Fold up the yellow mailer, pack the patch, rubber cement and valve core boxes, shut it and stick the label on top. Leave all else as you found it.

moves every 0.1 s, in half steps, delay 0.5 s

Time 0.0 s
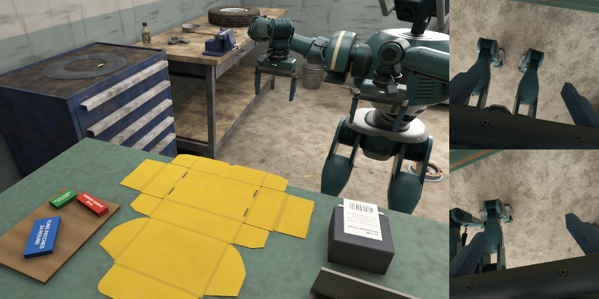C533 R542605496499600500412499547110e536566568 L610611453499600500412499547110e667563403

hold
R500496500 L500496500
R500486500e500486500 L500486500e500486500
R500472500e500470500 L500472500e500472500
R500460500e500460500 L500460500e500460500
R500450500e497462497 L500452500e500454500
R500446500e497458497 L500446500e500450502
R500450500e498456498 L500450500e500452500
R500454500e500454500 L500452500e500454500
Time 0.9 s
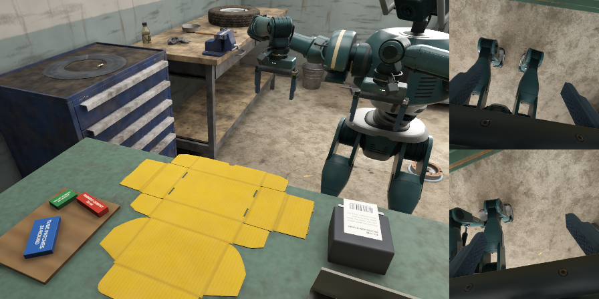C533 R542602496499600500412499547110e536563568 L610607453499600500412499547110e667560403

R500456500e500454500 L500456500e500456500
R500458500e502454500 L500458500e500456500
R500460500e500458500 L500460500e500458500
R500458500e500458500 L500458500e500458500
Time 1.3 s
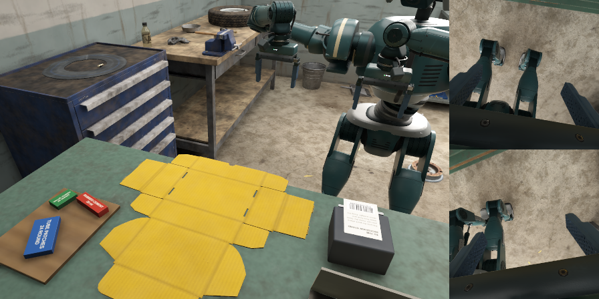C533 R542591496499600500412499547110e535555568 L610597453499600500412499547110e667550404

R500458500e500456500 L500458500e500458500
R500456500e500456500 L500456500e500456500
R500458500e500456500 L500458500e500458500
R500464500e503454503 L500466500e500462500
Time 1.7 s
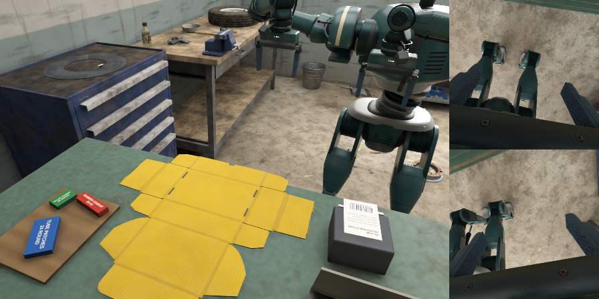C533 R542582496499600500412499547110e535545568 L610587453499600500412499547110e667541404

R500478500e503460505 L500478500e500470498
Re502480502 L500490500
hold
hold
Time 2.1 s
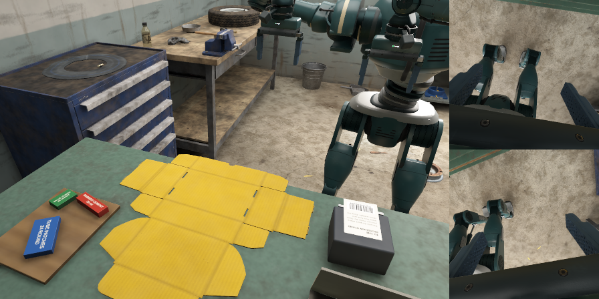C533 R542572496499600500412499547110e535536568 L610578453499600500412499547110e667532404

hold
hold
R500498500
B500498500
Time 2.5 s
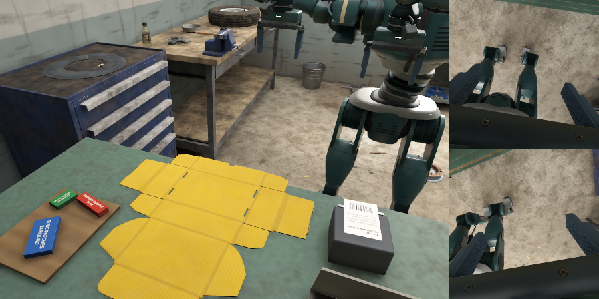C533 R542570496499600500412499547110e536531568 L610575453499600500412499547110e667528403

B501496501
B502492501
B503489501
B504486502
B505484503
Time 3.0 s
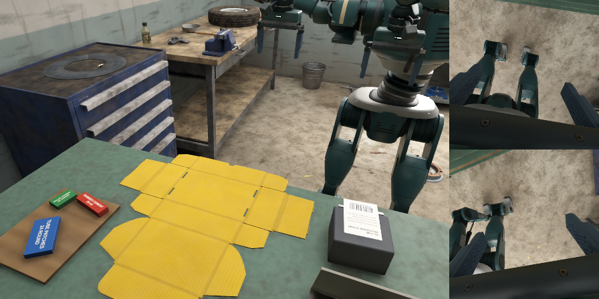C533 R542570496499600500412499547110e535531568 L610575453499600500412499547110e667528404

B505481503
B506479503
B507476503
B508473503
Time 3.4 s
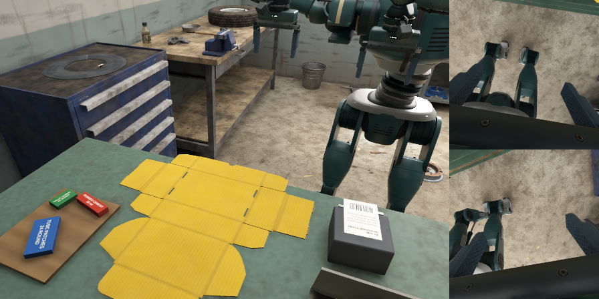C533 R538570496499600500412499547110e531531569 L606575454499600500412499547110e663528405

B508471504
B508469505
B509468505
B510466504
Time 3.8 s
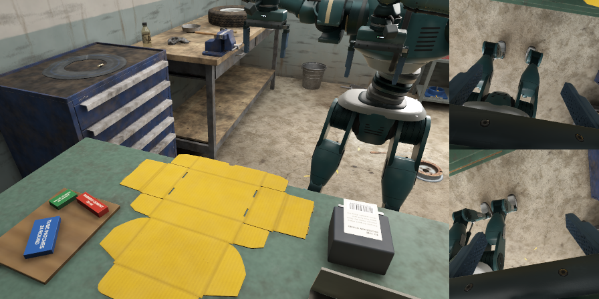C533 R529570497499600500411499546110e521531570 L597575455499600500411499546110e655528406

B510464505
B510463505
B511462505
B511461505
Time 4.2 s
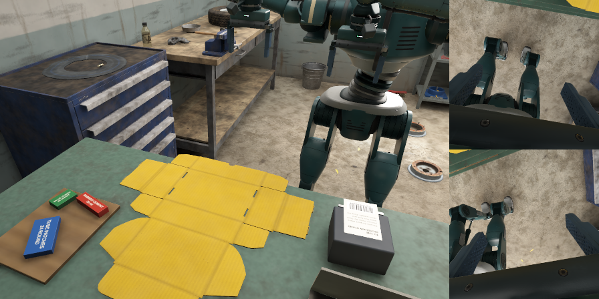C533 R516570498499600500410499545110e507531571 L585575457499600500410499545110e643528409

B511460506
B511459506
B512459506
B512460506
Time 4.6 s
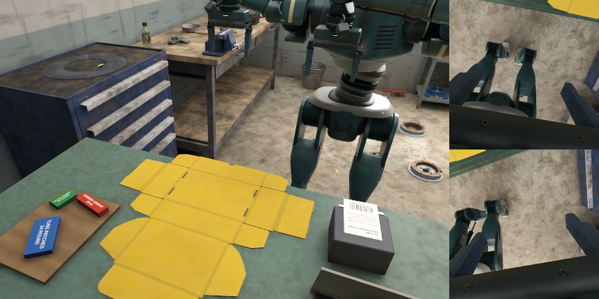C533 R500570500499600500410499543110e490531572 L570575460499600500410499543110e629528413

B511460506
B511461505
B511461505
B511462505
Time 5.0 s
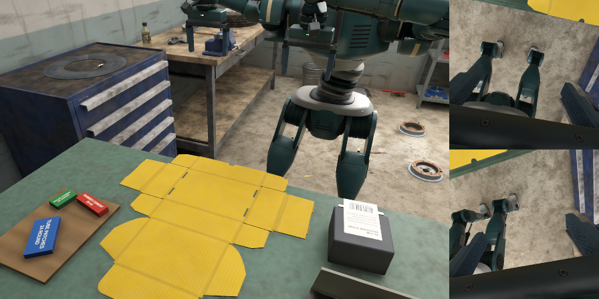C533 R483570501499600500409499542110e472531573 L553575462499600500409499542110e613528416

B510463505
B510464505
B509466505
B509468505
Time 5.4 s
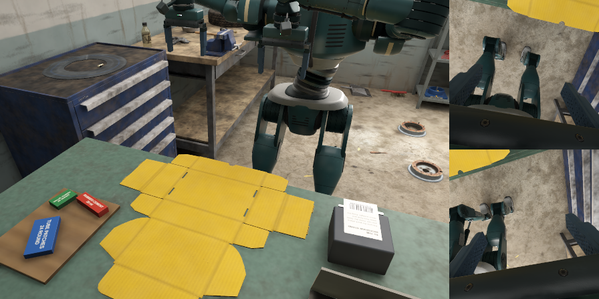C533 R466570502499600500408499540110e454531573 L537575464499600500408499540110e597528419

B509470504
B508472504
B507474504
B506476504
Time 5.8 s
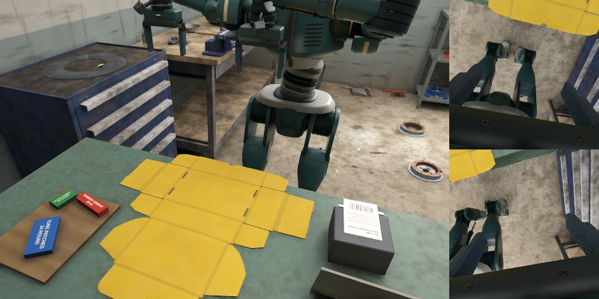C533 R450570502499600500408499539110e437531574 L521575466499600500408499539110e583528421

B506478503
B505481502
B505484502
B504487502
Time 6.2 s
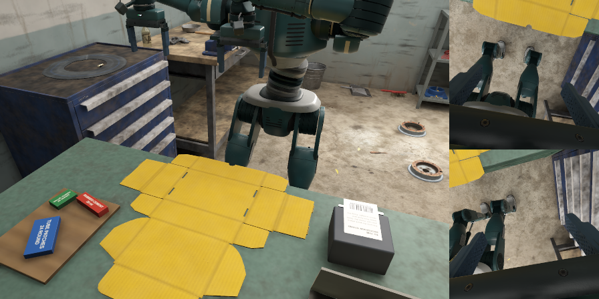C533 R438570502499600500407499538110e424531574 L510575466499600500407499538110e571528423

B503490502
B502493501
hold
hold
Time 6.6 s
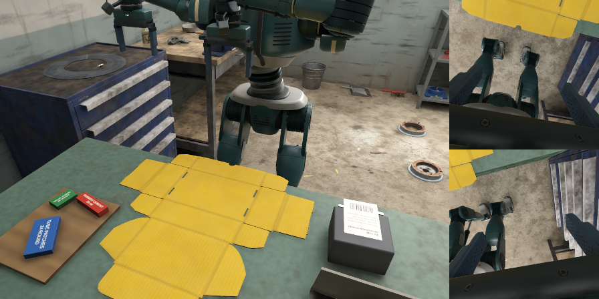C533 R430570502499600500407500537110e415531574 L502575467499600500407499537110e564528424

hold
hold
L499500504502498500500
L499502512508496500500
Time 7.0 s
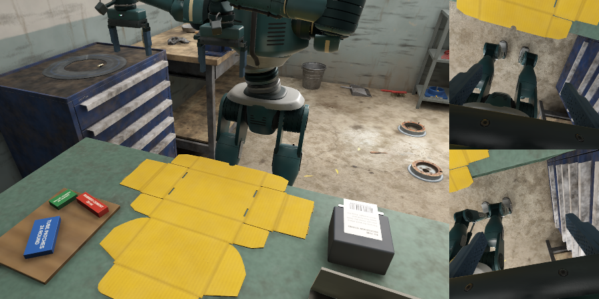C533 R426570502499600500407500537110e411531574 L498575467499600500407499537110e561528425

L499504522516494501500e505506497
L497502534524492501500e507500497
L495500544531488500500e507502497
L493496552539484500500e509508496
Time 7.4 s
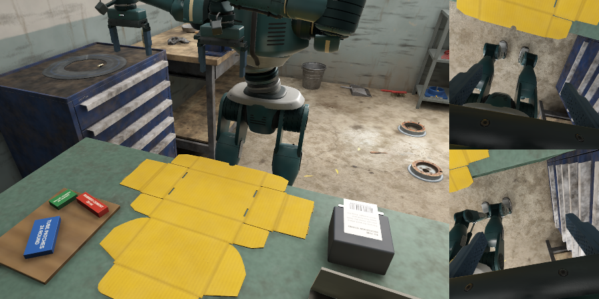C533 R427570502499600500407499537110e412531574 L499575468499600500407499536110e561528425

L491490560547480502500e513510495
L486480565553474501500e516512493
L480468567558468498500e514516493
L472456566562462495500e514518493
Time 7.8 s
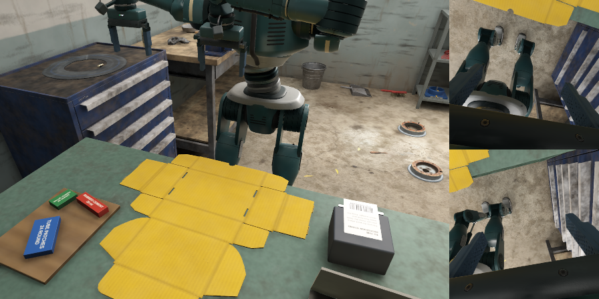C533 R427570502499600500407499537110e412531574 L498576474498599516405493530110e562529424

L461442559569456494500e520514492
L452428545573450491500e524516491
L440418524578444488500e524520491
L427412499581438485500e522522492
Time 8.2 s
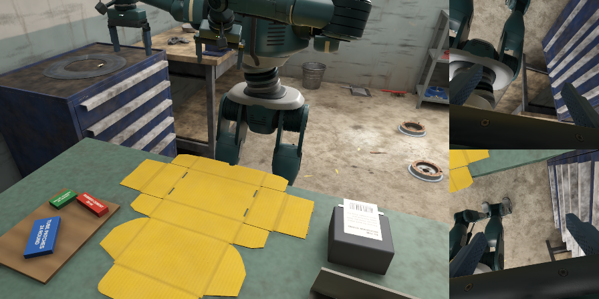C533 R427570502499600500407499537110e412531574 L495572488492586551401486508110e565531423

L419414468582434479500e524520493
L413424439583430475500e528522492
L410440405584426469500e526524493
L414462375585424465500e528524494
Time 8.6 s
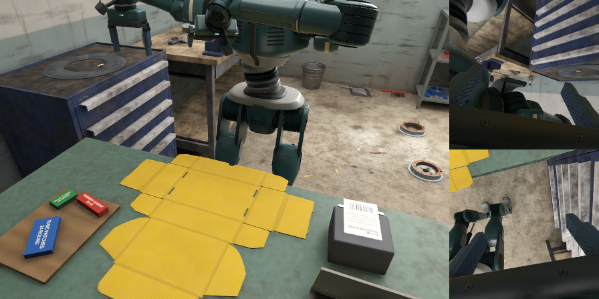C533 R427570502499600500407499537110e412531574 L485557498472551581405500468110e569534421

L424492349586420461500e528522496
L437526333585420457500e528524496
L459560328584422452500
L482590333581424448500
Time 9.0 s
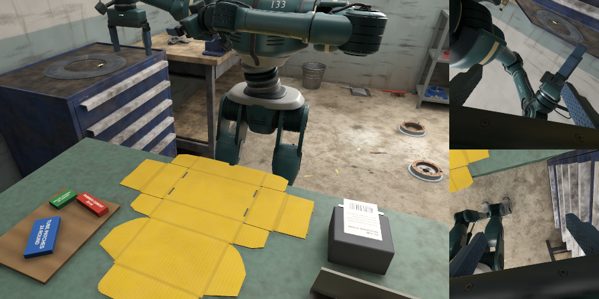C533 R427570502499600500407499537110e412531574 L465540482431506572441553439110e574538420

L505618342575424444500e523514499
L527634363571428444500e518512500
Re502496502 L550644390565434442500e515510499
Re502498502 L567640416560440441500e510504500
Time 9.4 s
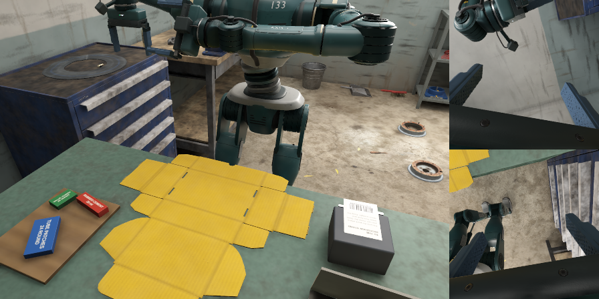C533 R427570502499600500407499537110e412531574 L454544452405502530489592462110e580543419

L580634441556444440500
L588618463549450443500
L592604481544456446500
L589586494539462449500
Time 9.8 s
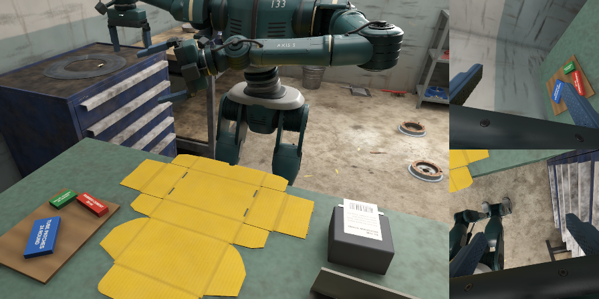C533 R427570502499600500407499537110e412530574 L458571423408537489534592520110e584545418

L587570506537466451500e494488501
L579554515532472456500e494484501
L572540519527476461500e494488501
L563528520524480466500e494490501
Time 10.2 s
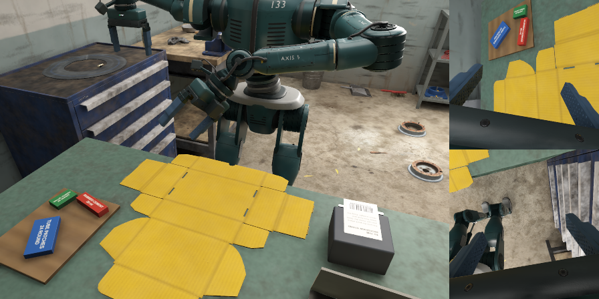C533 R427570502499600500407499537110e412530574 L477597413438576481549557566110e585545418

L555520520521484470500
L543514517518488475500
L532508513512492482500
L523504509509494488500
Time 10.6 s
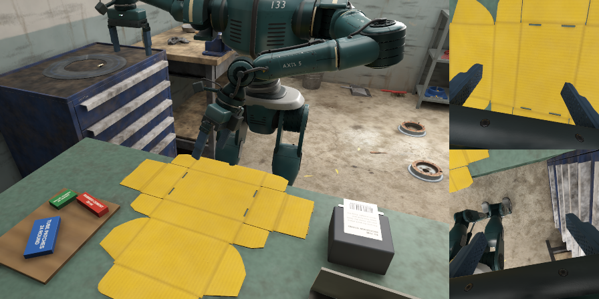C533 R427570502499600500407499537110e412530574 L494610416469595492545522586110e584542419

L511502504
hold
L500500502500500500500
hold
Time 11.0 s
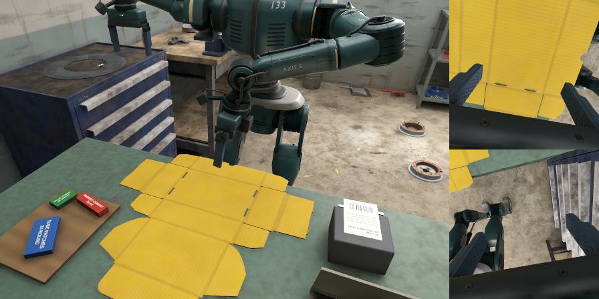C533 R427570502499600500407499537110e412531574 L504613419487599502539503592110e584542419

L500500500
hold
R505502497498502498500
R512506490497504493500
R524512483495506487500
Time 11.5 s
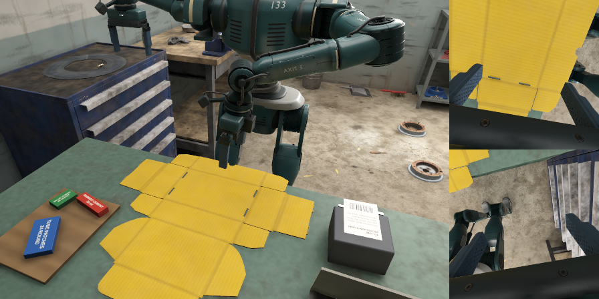C533 R427570502499600500407499537110e412531574 L505613420490599504538500593110e584542419

R536518475492508480500e490520488
R550520466492512472500e485528485
R562520458493516466500e481534475
R575518453495522458500e482534472
R590514450496524450500e482538468
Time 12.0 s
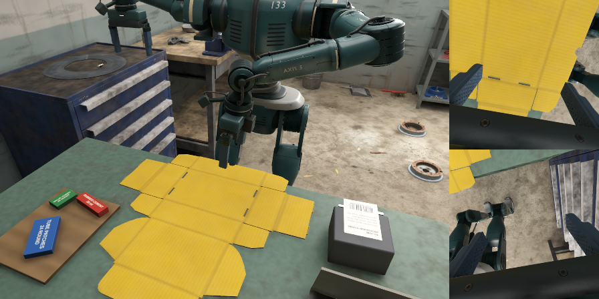C533 R428570501503600498408503538110e411532573 L505613420490599504538500593110e584542419

R603506448499528445500
R614496446507530438500
R624484447515532432500e483544443
R630474448526532428500e485540437
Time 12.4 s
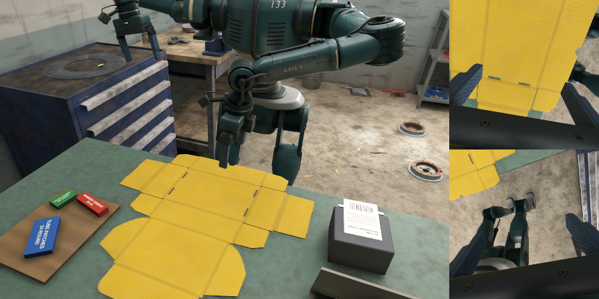C533 R440575493524597491415525547110e407538568 L505613420490599504538500593110e584542419

R631462452538532426500e489538426
R630456456551532425500e492536421
R629450460565530426500e496532415
R624450463578526431500e502526404
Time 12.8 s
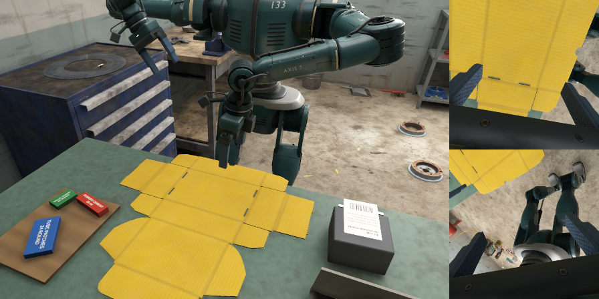C533 R462576482559579484444554563110e404549557 L505613420490599504538500593110e584541419

R622456467589524435500e509522402
R615468467602522444500e515516399
R607482470610520452500e522506398
R595494469619522458500e524494407
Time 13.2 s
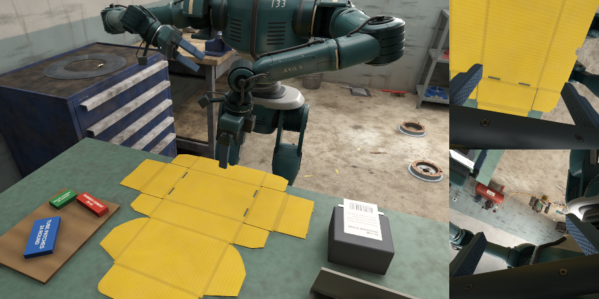C533 R489568471589543484492548587110e402556540 L505614420490599504538500593110e584542419

R572502470624528465500e522478427
R545512469624532473500
R523528468619536480500
R509544469611540487500
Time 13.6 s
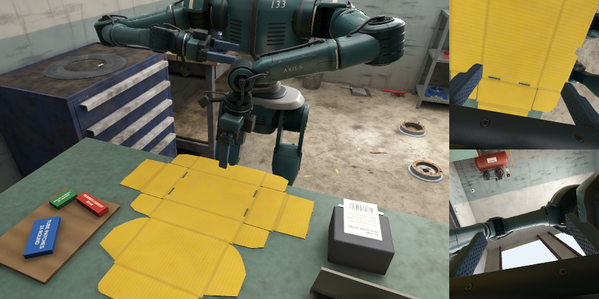C533 R517560463599506484517469593110e405559518 L505614420490599504538500593110e584542419

R500560471603540495500
R496570471596540500500e518462463
R496576472589540505500e524466456
R493578476582538509500e528464453 Le502500500
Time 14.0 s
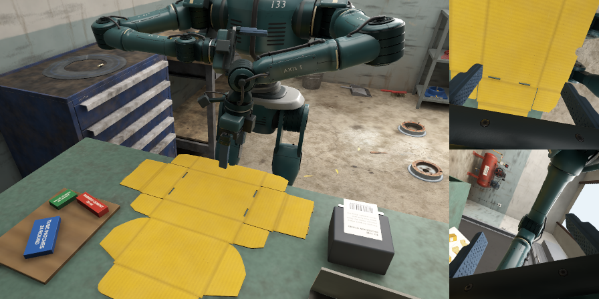C533 R527561457595504469516409539110e409554505 L505613420490599504538500593110e584542419

R490576481575538514500
R486572489568538517500
R482568500566538518500
R478562508559538521500
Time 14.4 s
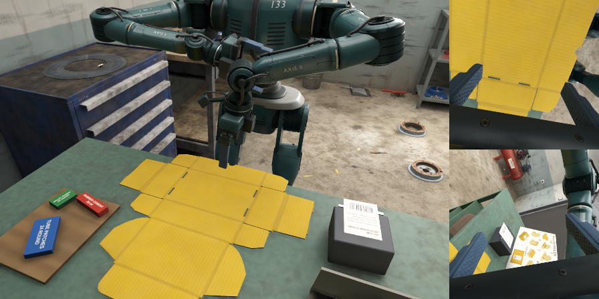C533 R527574451584529453511408463110e412547498 L505613420490599504538500593110e584541419

R474558515555536522500e536464467
R471552520550534523500e537462471
R468544526546534526500e536464473
R465540529541534527500e534468476
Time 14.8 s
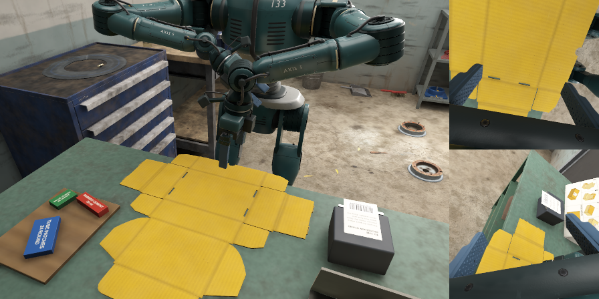C533 R525590448567560456500442419110e419539488 L505613420490599504538500593110e584541419

R458536532537534528500e533468480
R454534533533532529500e528474483
R450530532530532531500e526478485
R449526530526530530500e525480487
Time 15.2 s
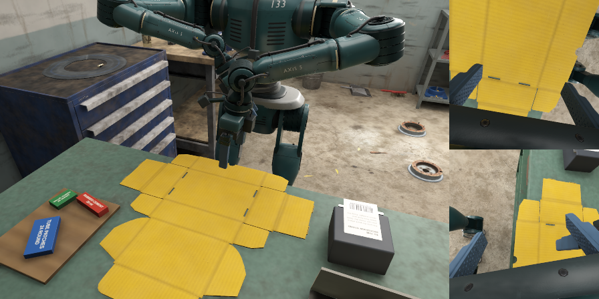C533 R520602451546584471482476405110e427532482 L505614420490599504538500593110e584542419

R451520526521526527500e522484490
R459514520513520523500e516486493
R472510515509514516500e511492494
R486504509504508509500
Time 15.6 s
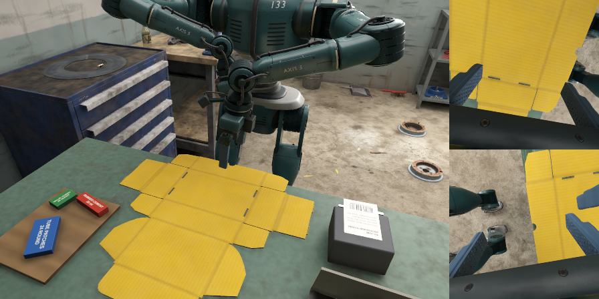C533 R511609458522597487461496408110e433526478 L505613420490599504538500593110e584542419

R495502503
hold
R500500500
hold
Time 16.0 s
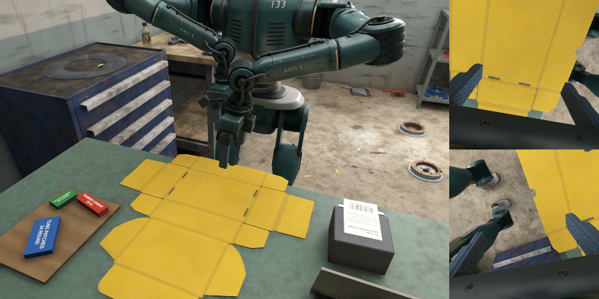C533 R502613464503600498446500416110e436524477 L505614420490599504538500593110e584542419

R500502500500498500484 L500502500500500500484
R500512500498496500500 L500510500
R500520500494494499472 L500520500500500500473
R500524500493492496500 L500524500
R500526500493490496474 L500522500500500500475
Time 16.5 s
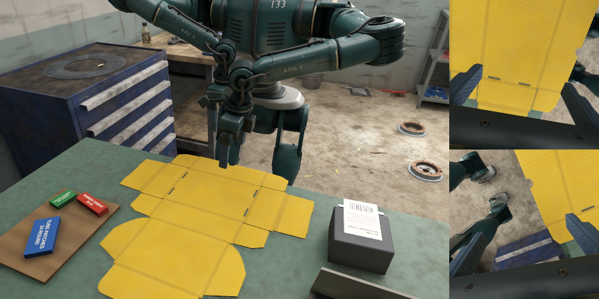C533 R500614464500600500444500417110e436523477 L505614420490599504538500593110e584542419

R498526500493492496500 L500522500
R498526502494492499477 L500524500500500500477e492502500
R500524502494492499500 L500524500e494506499
R500524500492490498478 L500520500500500500477
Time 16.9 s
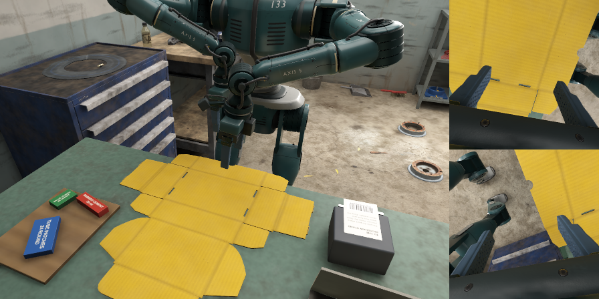C533 R500617464501600496447497415080e436525476 L505617420490599504538500593079e583543419

R500526500493490496500 L500522500
R500526500493492496477 L500524500500500500477
R500524500493492496500 L500524500
R500524502492492498477e501512496 L500522500500500500478
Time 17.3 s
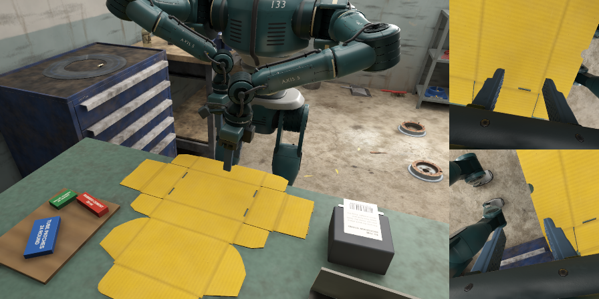C533 R500623465503600492453494412048e436529476 L505622420490599504538500593047e582545419

R500524502492492498500 L500522500
R500522500495492497500 L500520500
R500514500 L500512500
R500504500498498500500
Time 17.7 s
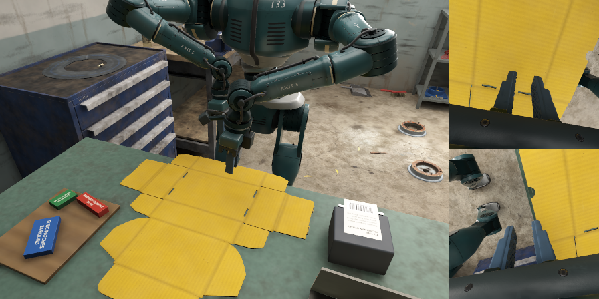C533 R500628464506599486458490410016e435533475 L505627420490599504538500593015e582548419

hold
hold
R499518494492500498500 L501530494
R500538490484500497500 L502560488498502498500
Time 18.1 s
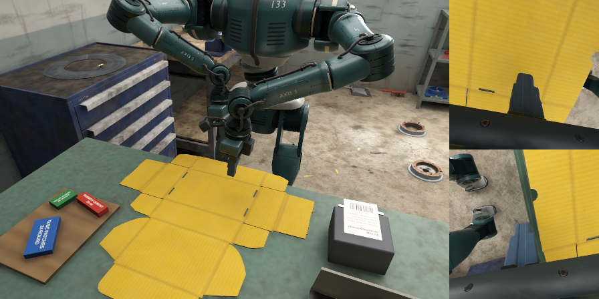C533 R500633465508598483463487408000e435536475 L505631420490599504538500593000e581550419

R501554488480500496500e482582508 L504572491e485534505
R502558488478500495500e473606523 L501560494e487528505
R502552492480500498500e473600529 L500542498e491522504
R499540496484500499500e485570523 L500526500e497512503
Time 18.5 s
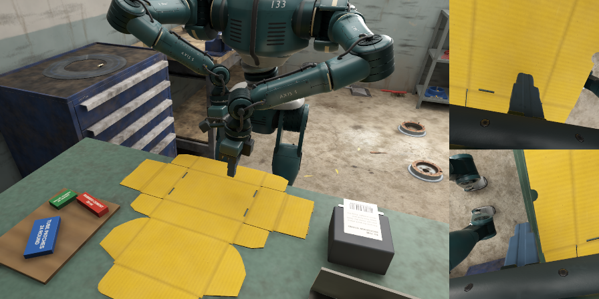C533 R500634464508598480463484408000e435538475 L505633419490599504538500593000e581552419

R499530496e493540515 L500518500
R499524496e496528511 L502520500
R499514496e496520509
Re497506503
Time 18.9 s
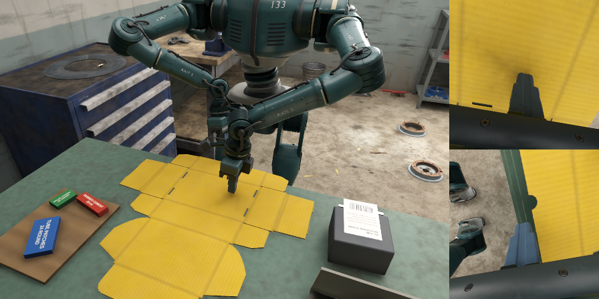C533 R500646462510594467463472411000e430557478 L505645418491600504538500592000e578558420

hold
hold
hold
hold
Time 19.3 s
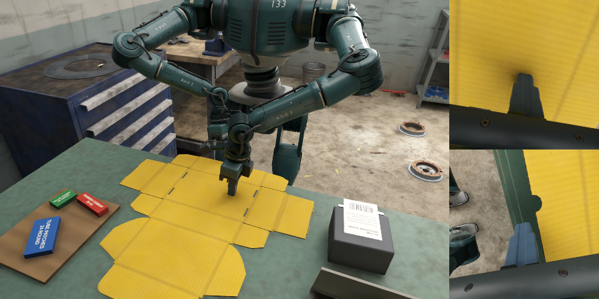C533 R499651462510592463463469413000e429564481 L505646418491600503538501592000e577559420

hold
R499500496
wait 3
R494502489498500498500e490504510
R488500479497500495500e482504519
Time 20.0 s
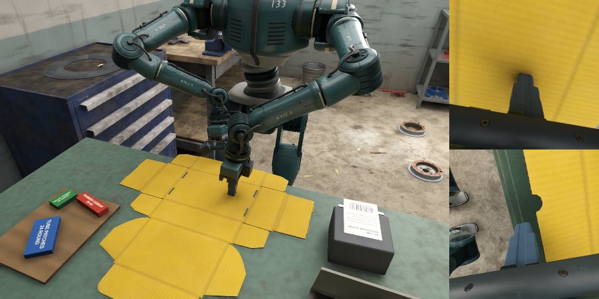C533 R499651461510592463463469413000e429563481 L505646418491600503538500592000e577559420

R490492481497498493500e477502524
R494484489497498493500e477500522
R495476487e483490513
R493470484
R494464480
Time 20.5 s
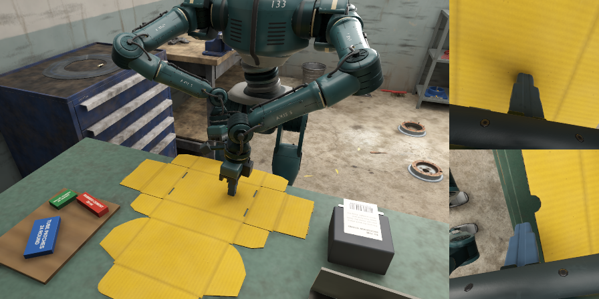C533 R499651460511592462462469413000e427564483 L505646418491600503538500592000e577559420

R493460476
R490456469502500498500
R487456465507500497500
R485464464513502499500
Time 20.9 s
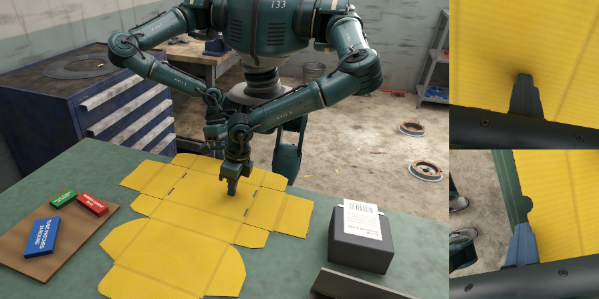C533 R497647458515591462462469413000e424562486 L505646418491600503538501592000e577559420

R485474464519502498500
R484480460523502497500
R482484451522502494500
R477494446520502494500
